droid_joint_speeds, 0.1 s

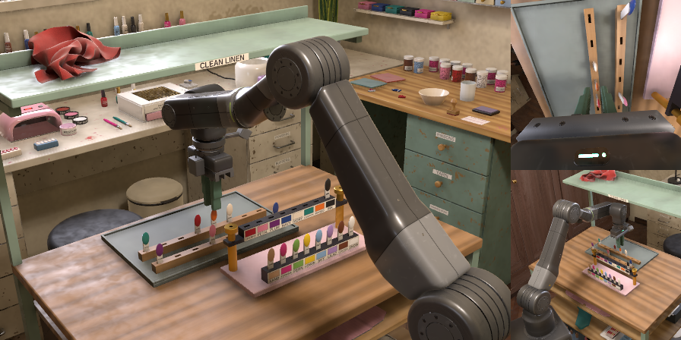R joints -24 50 54 0 76 97, 668 205 88, 0 0 -100, -96 -29 0, 19. Torso joints 406. Base. Camera -573 523 706, 87 -29 -39, -33 -94 -3

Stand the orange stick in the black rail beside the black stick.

[0.00, 0.07, 0.08, 0.00, -0.15, 0.00, 0.82, 0.000, 0.000, 0.000, 0.00]
